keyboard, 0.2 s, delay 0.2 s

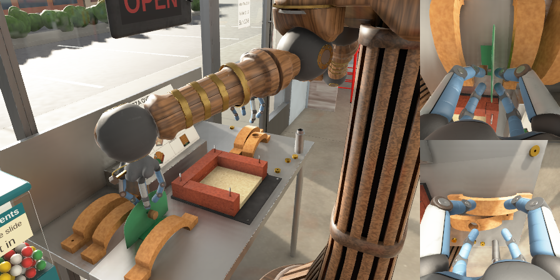R 171 629 1577, 0 100 0, 97 0 25, 91, tips 0 -55 178, 56 0 179, 0 55 179, -55 0 178. L -243 664 926, 8 100 -2, -96 7 -27, 36, tips 0 28 178, 27 0 179, 0 -27 179, -28 0 179. Base. Camera 787, -2 43 90, 100 4 0

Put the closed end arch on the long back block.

R> x1 L> a9 r18 w2 z20 thumb 0 10 0 index 10 0 0 middle 0 -10 0 ring -10 0 0
